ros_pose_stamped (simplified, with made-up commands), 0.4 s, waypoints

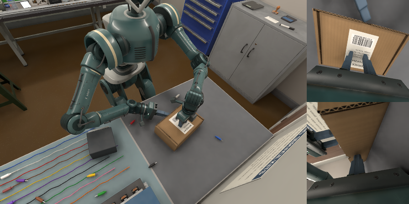R 360 -71 46, 77 61 -21, -16 -14 -98, 0. L 464 -73 85, 1 0 -100, 6 100 0, 30. Base. Camera 588 -535 813, -35 49 -79, 74 67 9
right_pose: {position: {x: 0.3601, y: -0.0709, z: 0.0457}, orientation: {x: -0.702, y: 0.337, z: -0.275, w: 0.565}}
right_gripper: {position: 0.0000}
left_pose: {position: {x: 0.4643, y: -0.0727, z: 0.0852}, orientation: {x: 0.030, y: 1.000, z: 0.000, w: 0.007}}
left_gripper: {position: 0.0300}
base: {forward: 0.0000, left: 0.0000, turn_left: 0.000}

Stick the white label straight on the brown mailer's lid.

right_pose: {position: {x: 0.3611, y: -0.0711, z: 0.0459}, orientation: {x: -0.701, y: 0.337, z: -0.276, w: 0.564}}
right_gripper: {position: 0.0001}
left_pose: {position: {x: 0.4227, y: -0.0700, z: 0.0825}, orientation: {x: 0.032, y: 0.999, z: 0.002, w: 0.000}}
base: {forward: -0.0001, left: 0.0000, turn_left: 0.000}
